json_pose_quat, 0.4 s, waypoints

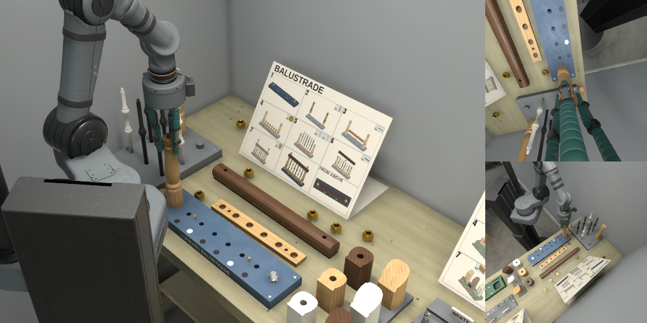R 394 -46 1092, -1 1 -100, -99 15 1, 34. Base. Camera -885 -385 2083, 78 9 -63, 11 -99 -1
{"arm": {"position": [0.394, -0.046, 1.092], "rotation": [0.001, -0.650, 0.760, 0.005], "gripper": 0.034}, "base": [0.000, 0.000, 0.000]}

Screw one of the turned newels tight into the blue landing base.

{"arm": {"position": [0.396, -0.046, 1.093], "rotation": [0.001, -0.644, 0.765, 0.005], "gripper": 0.050}}
